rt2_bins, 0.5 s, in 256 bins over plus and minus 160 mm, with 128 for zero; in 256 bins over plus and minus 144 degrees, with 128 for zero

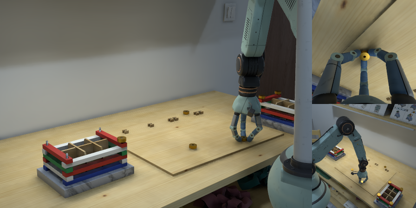R 354 -201 22, -1 0 -100, 97 26 -1, 21, tips 0 -18 146, 18 10 146, -16 9 146. Base. Camera -402 884 514, 71 -64 -28, -66 -75 1

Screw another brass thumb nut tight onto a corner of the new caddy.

0 131 145 158 128 128 134 244 128 128 128 128 128 128 128 128 128 128 128 128
